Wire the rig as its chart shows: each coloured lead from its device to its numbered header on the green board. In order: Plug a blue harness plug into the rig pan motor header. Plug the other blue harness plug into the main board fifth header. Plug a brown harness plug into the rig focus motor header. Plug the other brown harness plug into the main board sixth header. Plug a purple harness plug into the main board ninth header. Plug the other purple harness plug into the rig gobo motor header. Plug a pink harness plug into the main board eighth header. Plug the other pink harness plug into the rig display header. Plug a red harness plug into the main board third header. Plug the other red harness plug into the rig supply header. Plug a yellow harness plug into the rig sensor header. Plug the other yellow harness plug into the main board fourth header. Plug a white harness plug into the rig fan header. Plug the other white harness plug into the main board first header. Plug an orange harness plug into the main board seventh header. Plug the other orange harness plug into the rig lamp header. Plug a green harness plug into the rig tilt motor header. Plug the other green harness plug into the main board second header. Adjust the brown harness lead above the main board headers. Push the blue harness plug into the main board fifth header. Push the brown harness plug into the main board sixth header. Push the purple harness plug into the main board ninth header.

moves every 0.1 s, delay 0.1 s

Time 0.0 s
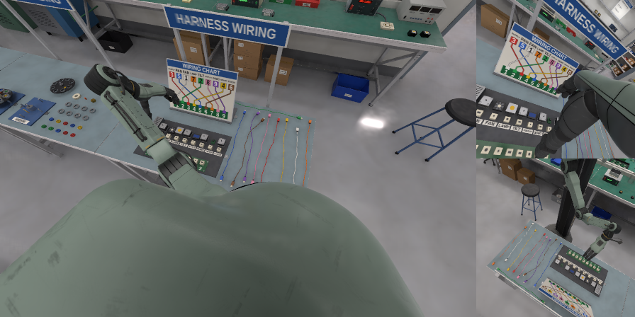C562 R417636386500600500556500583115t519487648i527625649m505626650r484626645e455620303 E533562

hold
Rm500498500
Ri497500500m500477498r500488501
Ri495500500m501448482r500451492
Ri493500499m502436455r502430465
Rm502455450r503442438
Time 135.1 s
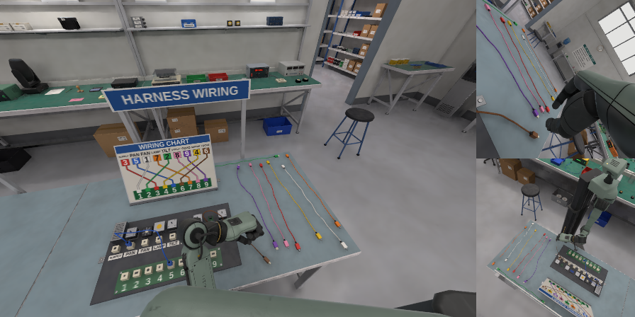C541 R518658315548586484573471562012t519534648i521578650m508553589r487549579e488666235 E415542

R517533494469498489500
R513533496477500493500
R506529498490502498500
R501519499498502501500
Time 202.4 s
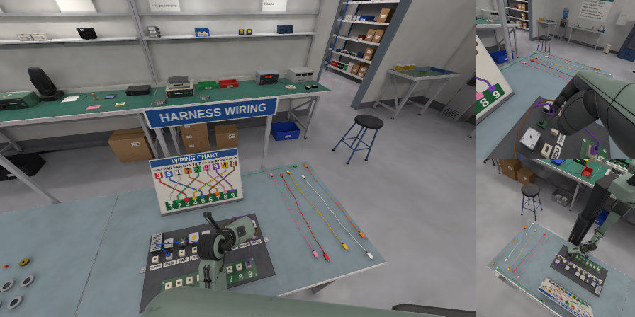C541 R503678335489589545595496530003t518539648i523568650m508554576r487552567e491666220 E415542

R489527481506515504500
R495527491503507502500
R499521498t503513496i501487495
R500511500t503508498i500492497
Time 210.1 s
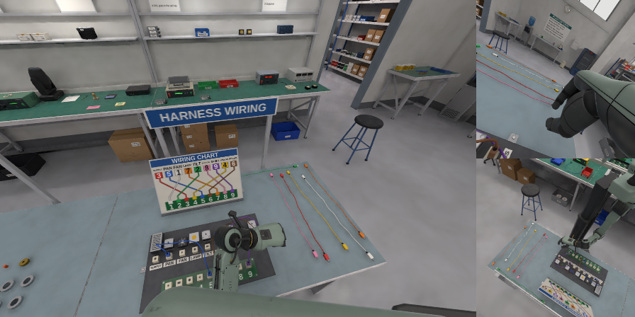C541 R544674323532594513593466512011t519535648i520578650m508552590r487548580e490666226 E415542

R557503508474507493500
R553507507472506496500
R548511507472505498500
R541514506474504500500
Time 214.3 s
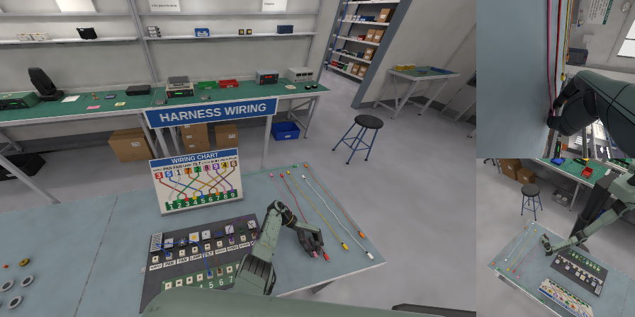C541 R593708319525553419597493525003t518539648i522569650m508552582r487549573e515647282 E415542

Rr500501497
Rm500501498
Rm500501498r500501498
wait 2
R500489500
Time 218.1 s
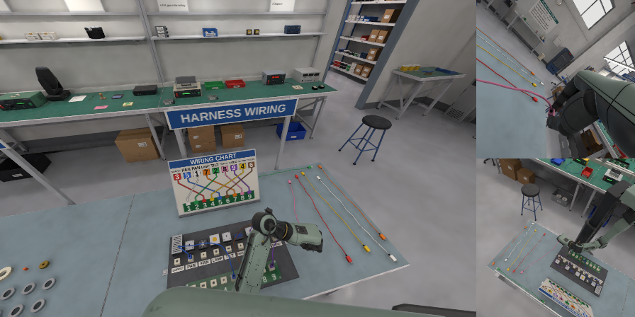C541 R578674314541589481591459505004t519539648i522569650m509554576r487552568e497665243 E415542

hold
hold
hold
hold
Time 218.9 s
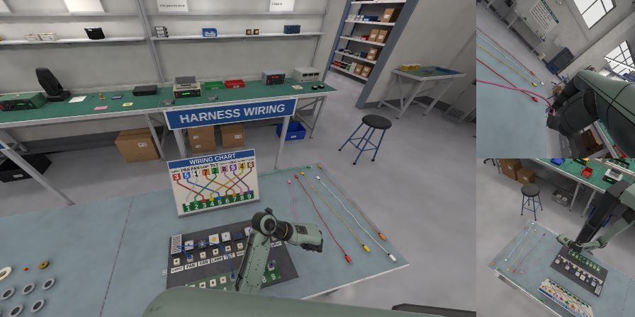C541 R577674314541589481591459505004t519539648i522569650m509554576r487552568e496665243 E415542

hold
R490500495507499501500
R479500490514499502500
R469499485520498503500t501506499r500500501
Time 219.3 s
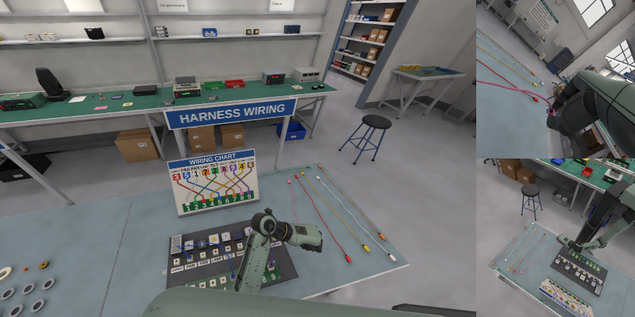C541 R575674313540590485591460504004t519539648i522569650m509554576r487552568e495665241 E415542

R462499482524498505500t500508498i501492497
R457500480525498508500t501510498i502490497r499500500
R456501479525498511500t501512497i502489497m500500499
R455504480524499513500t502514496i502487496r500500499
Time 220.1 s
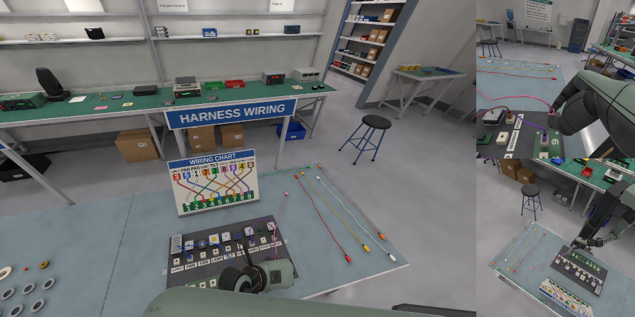C541 R539677300514587547599490488003t518540648i522569650m509554576r486552567e482660193 E415542

R489530496503500506500
R497521499
R500510500t503513496i502487495
Rt503511497i502489496
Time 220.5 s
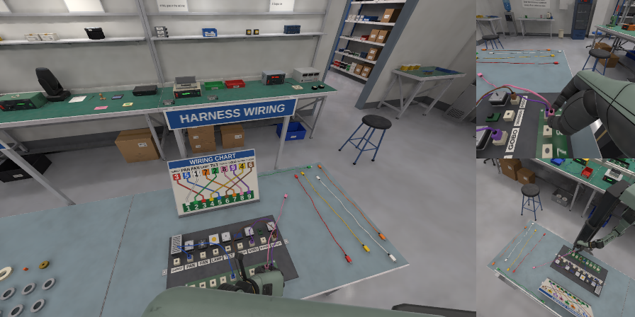C541 R532689298506584553599501487003t518540648i522569650m509554576r486552567e482656184 E415542

Rt503507498i501493497
Rt502506498i501494498
Rm500500501
Rr500500501
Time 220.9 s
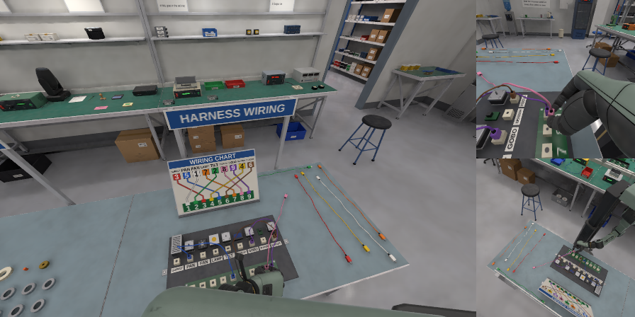C541 R532690298506584553599501487004t519539648i522569650m509554576r486552567e482656184 E415542

hold
hold
hold
R495506502502500499500
R491511503504500499500
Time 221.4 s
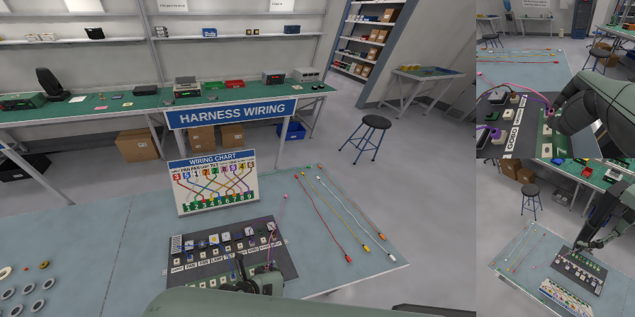C541 R532690298506585553599501487004t519539648i522570650m509554576r486552568e482656184 E415542

R491513503504500499500
R493513502503500499500
R496510501502501499500
R499506500
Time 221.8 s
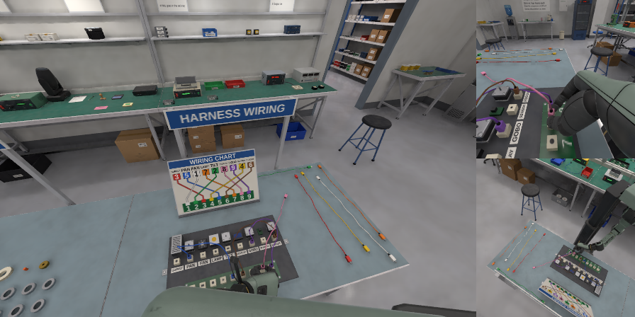C541 R529695299508581558599500487004t519539648i522570650m509554576r486552568e486655181 E415542

R501504500
R502504500
R502504501
R501504501
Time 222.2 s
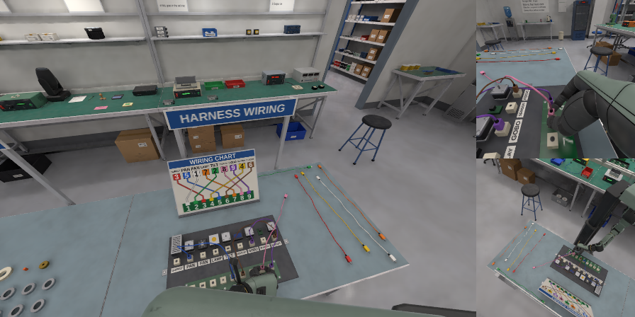C541 R529697300508581558599499487004t519539648i522570650m509554576r486552568e487655181 E415542

R500504500
R500504500t501508498i501492497
Rt501509498i501490497r500500499
Rt501511497i502489496
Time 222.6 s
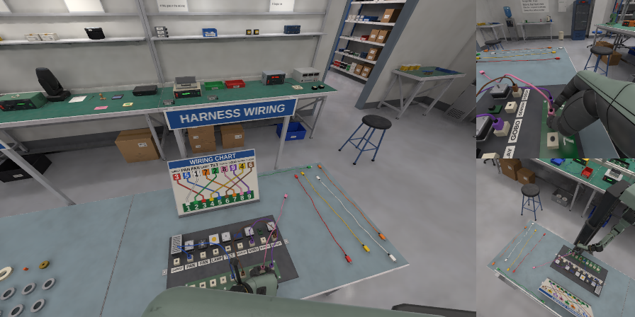C541 R529699300508581558599499487003t519539648i522569650m509554576r486552568e486655181 E415542

Rt501512497i502488496m500500499
Rt501514496i502486495
Rt501515496
R500503500t501518495i502483494
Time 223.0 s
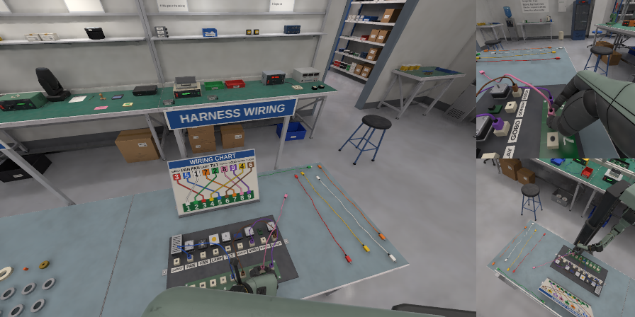C541 R529699300508581558599499487003t519539648i522569650m509554576r486552567e486655181 E415542

R500504500t502521493i504480492
R499506500t502522493i504479492
R499508501
R500508501
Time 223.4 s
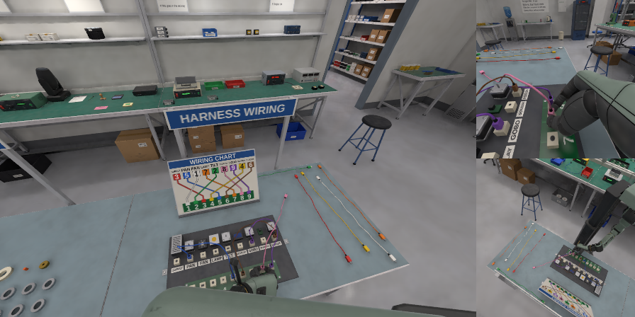C541 R529699300509581559599499486002t519540648i524569650m509554576r486552567e487655181 E415542

R500509501
R500511501
R500510501
hold
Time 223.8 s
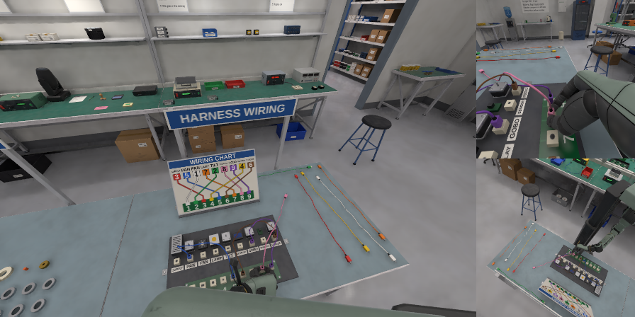C541 R529701300509580559599499487002t519540648i524569650m509554576r486552567e487655182 E415542

R500506501
R500504501
R500502501
R500501501
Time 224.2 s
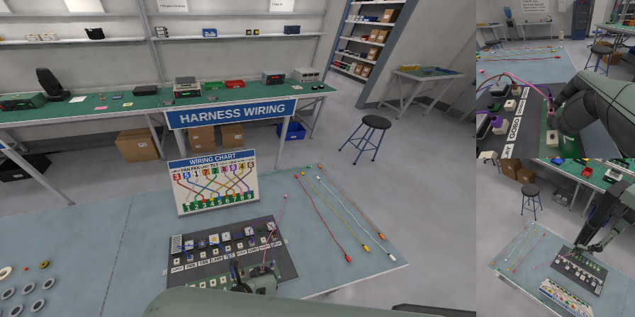C541 R529700300509581559599499487002t519540648i524569650m509554576r486552567e487655181 E415542

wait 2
Rt502511497i501489496
Rt501500500i500499500
Rt500499500i500501500
hold
R500495497
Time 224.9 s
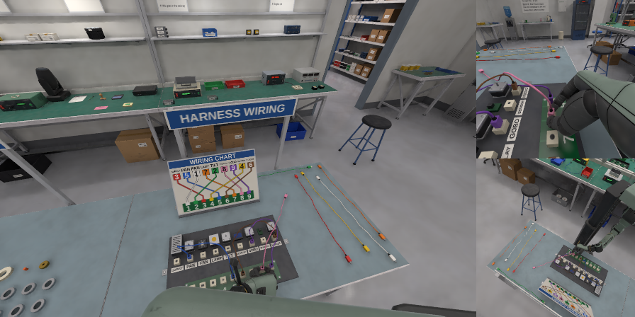C541 R529700300508581558599499487004t519539648i523570651m509554576r486552567e487655181 E415542

R499483490
R498469484
R497455481
R495453495500496499500i499502500m500499506r500498505
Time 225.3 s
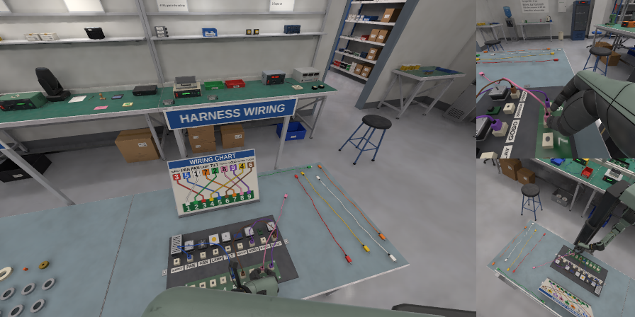C541 R528693296508581558599499486004t519539648i523570650m509554576r486552567e487653177 E415542

R492461522500489498500i498502500m500499507r500499506
R485474543499482496500i498502500m499501508r500499506
R477486552498477494500i499501500m499500504r500499506
R468494547496472492500m500500503r500499506
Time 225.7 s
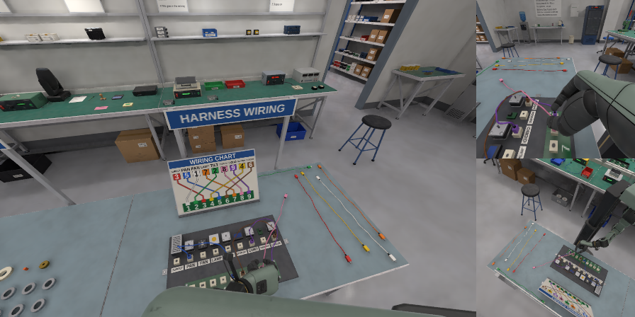C541 R524676303502581558600496502005t519539648i522572650m508553583r486550573e487655182 E415542

R460496536495469490500m500500503r500499505
R457497520494468490500
R457499503494468490500m500500503
R463499493495473491500
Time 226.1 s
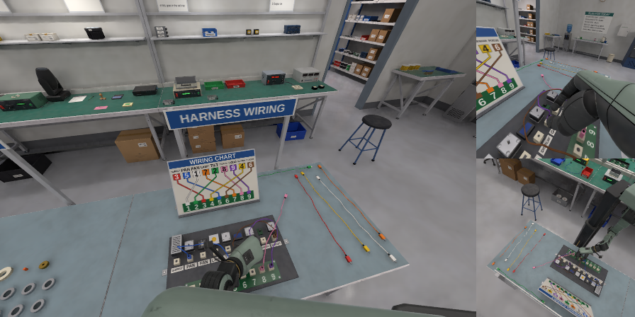C541 R507674318490587549588484545005t519539648i521573650m508553587r486549580e491660192 E415542

R473499490497480494500m500500502
R484500492499488497500m500500501
R494501496499495499500
R498501499
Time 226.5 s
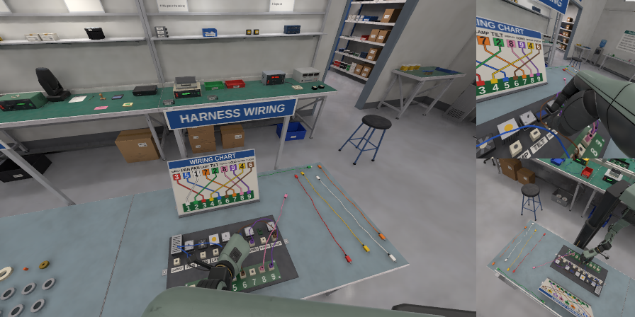C541 R495674315486590540568479570005t519539648i521573650m508553589r486549580e495657187 E415542

hold
hold
B498500498
B492500493
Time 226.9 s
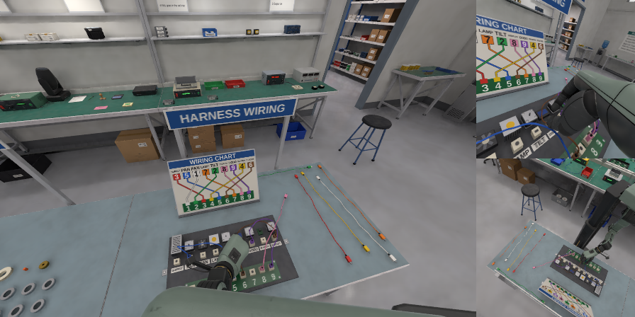C541 R495674315486591540567479571005t519539648i521573650m508553589r486549580e495657186 E415542

B483500485
B474501477
B465501470
R503500500 B458501466
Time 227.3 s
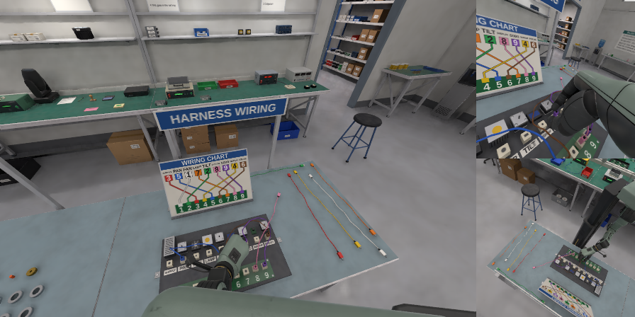C541 R495674315486591540567479571005t519539648i521573650m508553589r486549580e496657186 E415542

B452502460
B447502454
B444502452
B441503450
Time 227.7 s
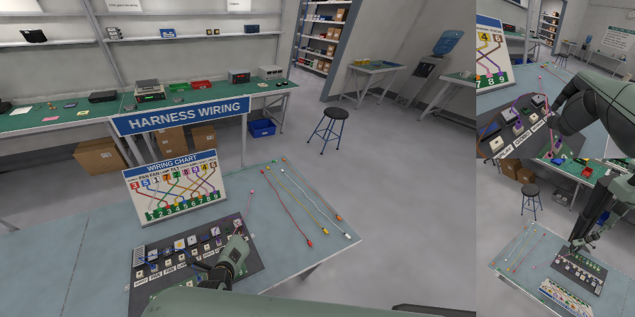C541 R495674315486591540567479571005t519539648i521573650m508553589r486549580e495657186 E415542

B440503448
B440503450
B442503451
B445503454
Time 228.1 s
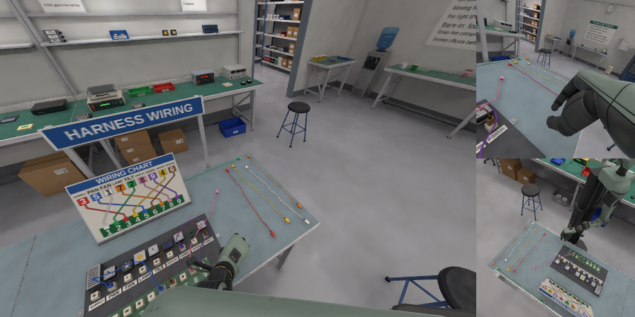C541 R495674315486591540567480571005t519539648i521573650m508553589r486549580e494657186 E415542

B450502458
B456502463
B462501468
B469501475
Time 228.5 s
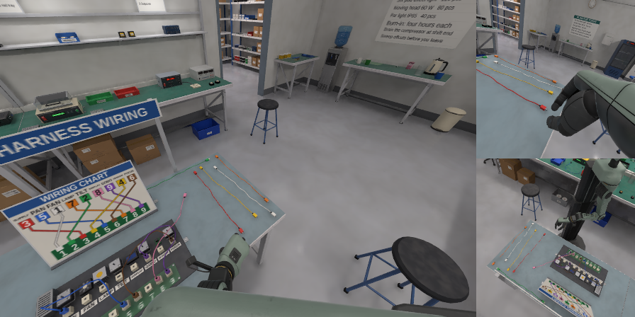C541 R495674315485591540567480571005t519539648i521573650m508553589r486549580e494657186 E415542

B478501482
R498500500 B488501489
hold
hold
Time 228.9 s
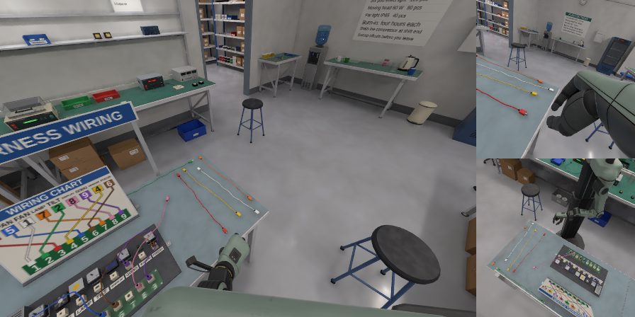C541 R494674315485591540567480571005t519539648i521573650m508553589r486549580e493657186 E415542

hold
hold
hold
hold
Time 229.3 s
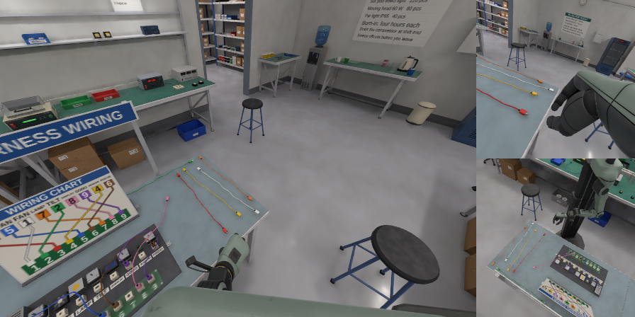C541 R495674315486591540567479571005t519539648i521573650m508553589r486549580e495657186 E415542

hold
B500500500
E511500
E535500
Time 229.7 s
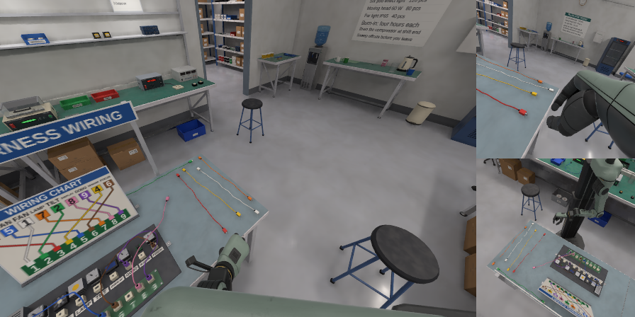C541 R495674315486591540567479571005t519539648i521573650m508553589r486549580e495657186 E415542

E569499
E601498
E623498
E631498
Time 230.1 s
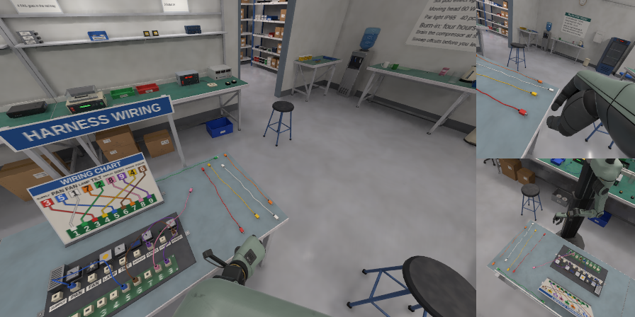C541 R516674314496591542582479553005t519539648i521573650m508553589r486549580e485657190 E429542

E623498
E602499
E568499
hold
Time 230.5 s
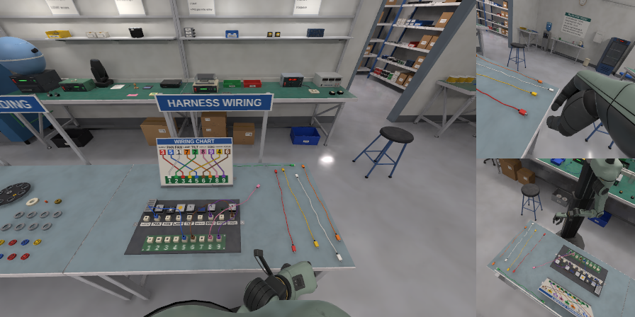C541 R559675294518591538598479503005t519539648i521573650m508553589r486549580e468658204 E460541

hold
hold
hold
hold
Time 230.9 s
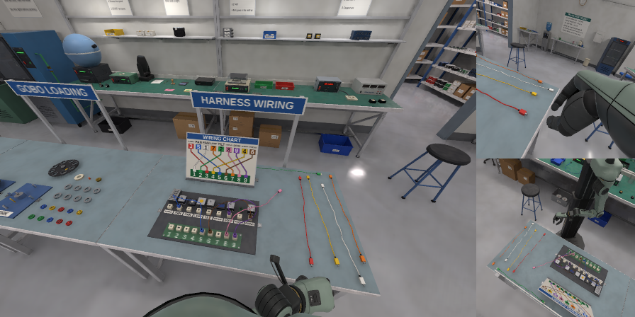C541 R567675287523591536597479491005t519539648i521573650m508553589r486549580e466658208 E467541

hold
R500500502500499500500
R500500512497493498500
R500500524494485495500
R499500538492477492500
R499500549490472490500
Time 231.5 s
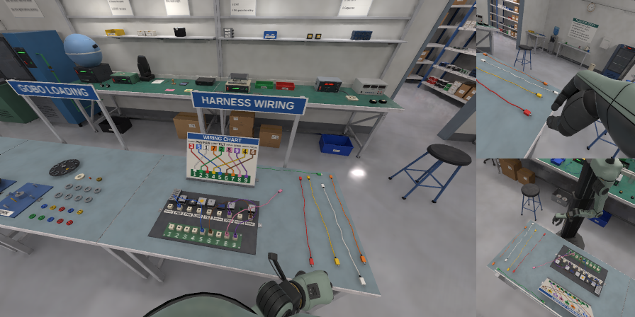C541 R567675292522591534597476503005t519539648i521573650m508553589r486549580e469659210 E467541

R498500555489469488500
R498500556489468486500
R497500557490468484500
R497500558491469482500
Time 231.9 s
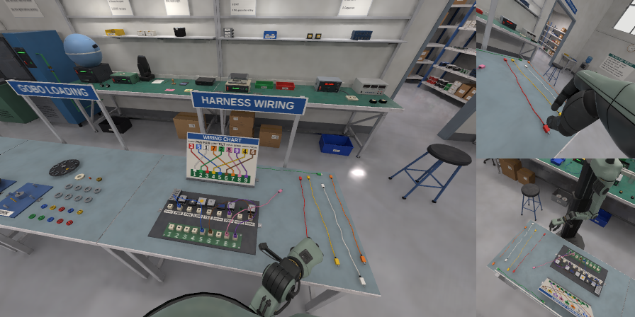C541 R567675315525593528579464549005t519539648i521573650m508553589r486549580e480663218 E467541

R496500559492470481500
R496500559492471480500
R496501559493472479500
R497502559494473479500
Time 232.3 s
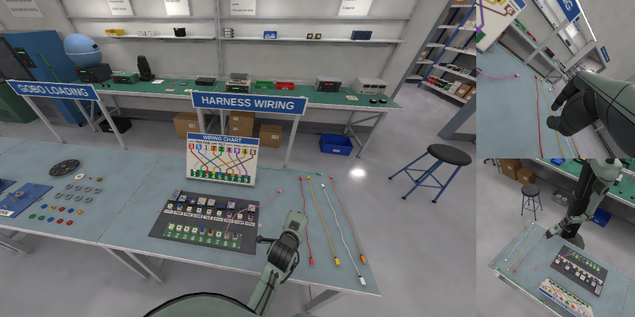C541 R566675341539588528537457582005t519539648i521573650m508553589r486549580e491666231 E467541

R497502558495474478500
R497503557496476478500
R497507557496478479500
R497511558496479479500
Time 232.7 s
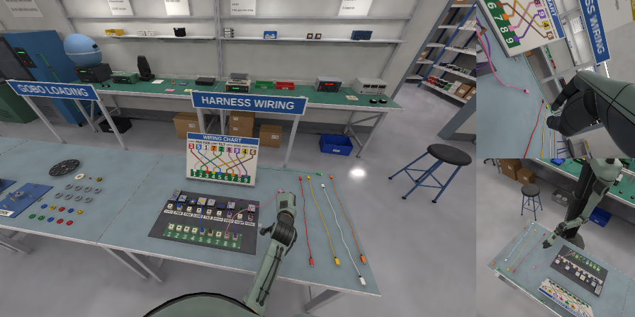C541 R566675367554575538489462592005t519539648i521573650m508553589r486549580e501666246 E467541

R497516557495480480500
R497520556495481481500
R498524552495483483500
R498528544495485486500
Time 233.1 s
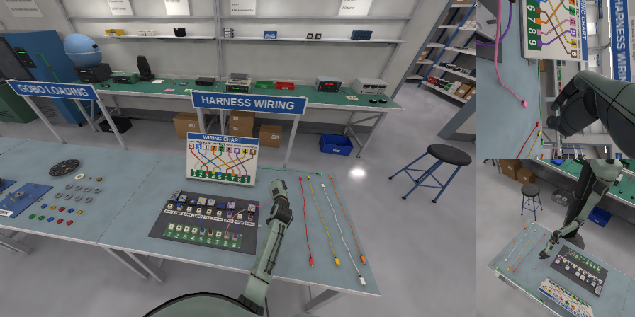C541 R565681393562561549453479586005t519539648i521573650m508553589r486549580e509662263 E467541

R498530534496488489500
R499528519498494494500
R500523505500498498500
R500512499
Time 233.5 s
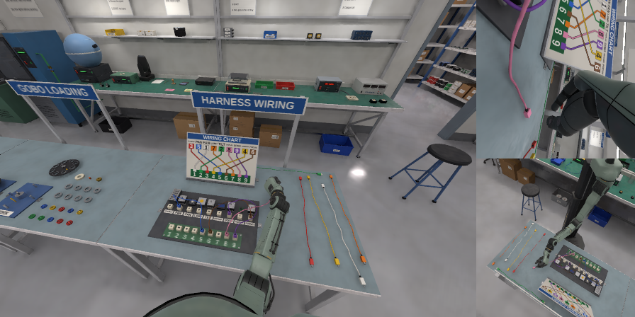C541 R565693408564553556437493578005t519539648i521573650m508553589r486549580e514657276 E467541

R500504498
hold
hold
R505508505t500497501i499503500
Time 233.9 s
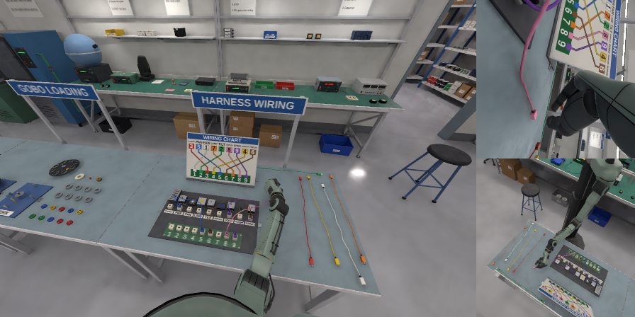C541 R565696408563553557437493577005t519539648i521573650m508553589r486549580e514657276 E467541

R510515509t500496501i499505500
R511520509
R508521507
R504517503
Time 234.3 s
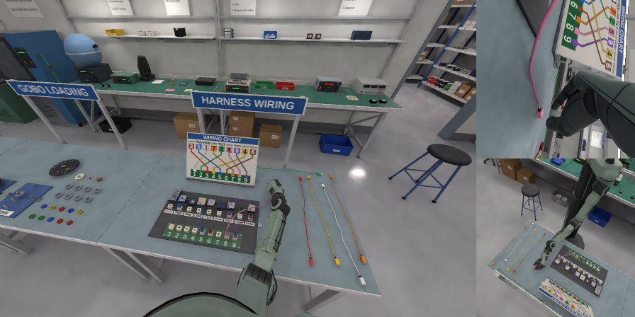C541 R568702411563553556437493577010t519536649i521577650m508553589r486549580e517654281 E467541

R501512500
R500506499
R500502500
R500501500t501499500
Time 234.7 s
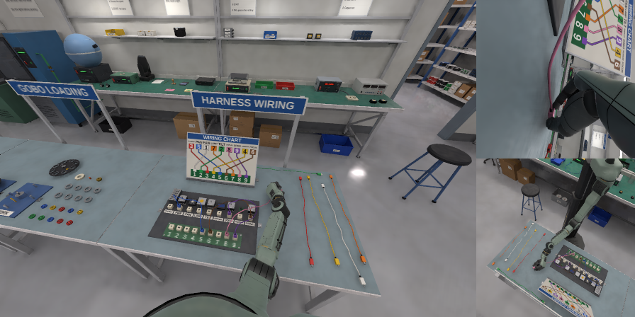C541 R569708412563553557437493577011t519536649i520577650m508553589r486549580e518653283 E467541

hold
Rt501504500i500498500
Rt502506500i501495500
Ri501495500
Rt502507500i501495500
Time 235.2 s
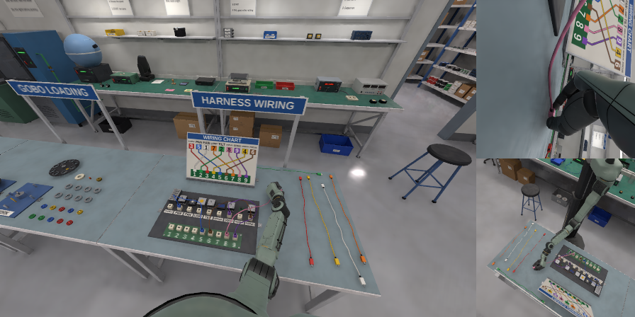C541 R569708412563553556437493577006t518538649i521574650m508553589r486549580e518653283 E467541

Rt501506500i500495500
Rt501503499i500498499
Rt502508497i501493497m500499499r500500498
Rt503513496i502488496m500500496r500500496
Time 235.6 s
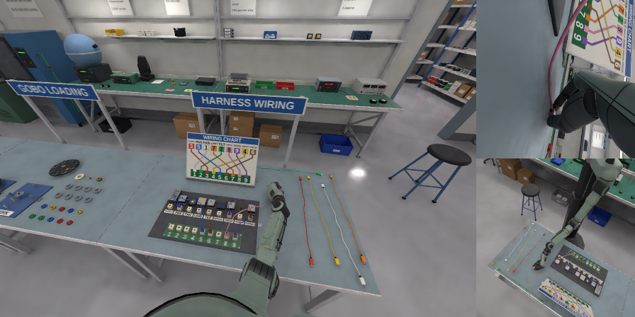C541 R569708412563553556437493577003t518540649i521572650m508553589r486549580e518653283 E467541

Rt502510497i501492498
Rt502507498i501494499m500500496r500500496
Ri501494498m500500496r500500497
Rm500500496r500500497
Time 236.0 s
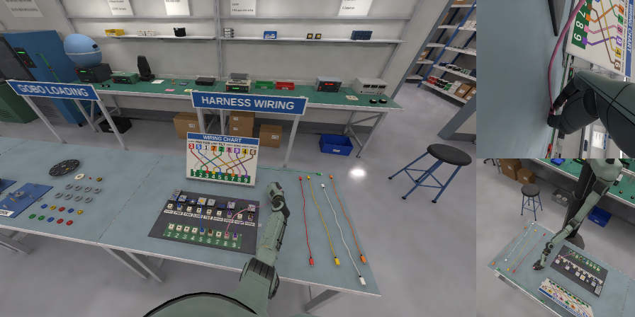C541 R569708412563553557437493577002t518541649i521571650m508553585r486549575e518653283 E467541

Rm500500496r500501497
hold
Rm500500496r500501497
hold
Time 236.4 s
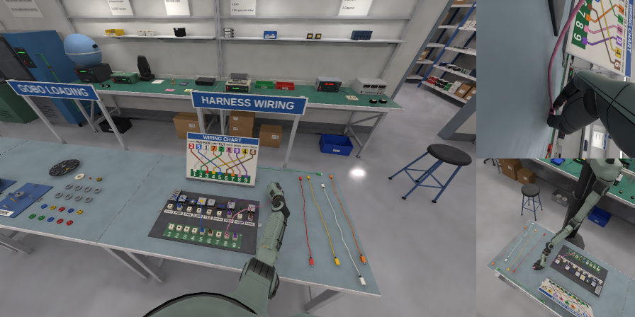C541 R569708412563553557437493577002t518541649i521571650m508553580r486550571e518653283 E467541

hold
Rm500501499r500501498
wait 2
R499487499500500501500
R496474497501500502500
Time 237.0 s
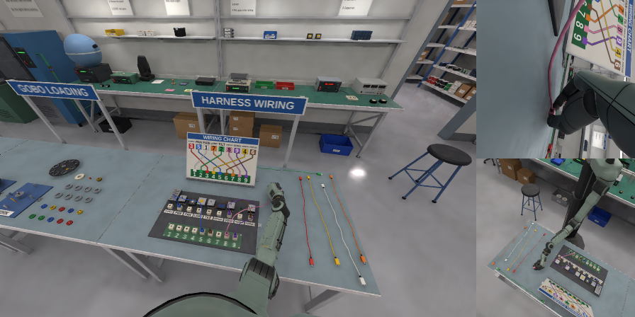C541 R569708412563553557437493577003t518541649i521571650m508554577r486551568e518653283 E467541

R488468492502501506500t502508498i501493498
R480468486502503510500t501510497i501491497r500501500
R475468483502504513500t502512497i502489497m500500499
R472469482501505515500t502513496i502488496
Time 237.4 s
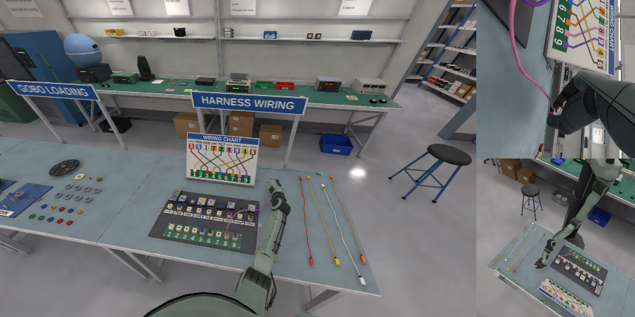C541 R564695408559557557439486578003t519541649i521571650m508554577r486551568e514657276 E467541

R470469481501506516500t502515495i502486495
R469472480500507517500
R467476479499508518500r500500499
R467478479498509519500
